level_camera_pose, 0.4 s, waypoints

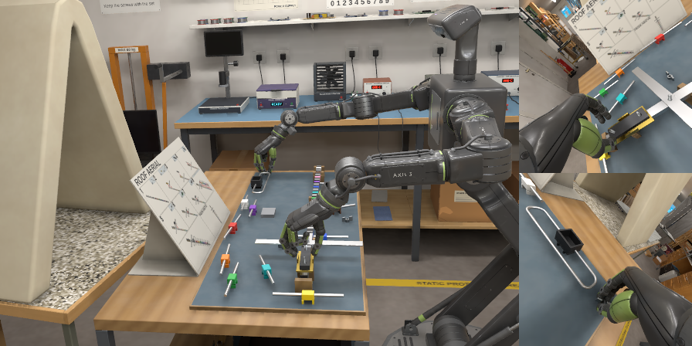R -9 658 2030, 0 100 -1, -97 -1 -23, 5, tips 15 35 125, 24 54 126, 6 57 126, -10 40 66, -21 39 60. L 74 577 1161, -1 100 3, 99 1 -14, 32, tips 15 -24 124, 24 -70 125, 6 -71 125, -10 -40 66, -21 -39 60. Base. Camera 683, -2 31 95, 100 5 0
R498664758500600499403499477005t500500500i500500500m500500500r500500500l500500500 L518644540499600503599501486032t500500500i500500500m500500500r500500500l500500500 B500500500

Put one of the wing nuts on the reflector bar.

R498663757499600499402499478000t501512496i499495498m500496497r500500496l500500497 L518643540499600503599501486032t500501500 B500501500
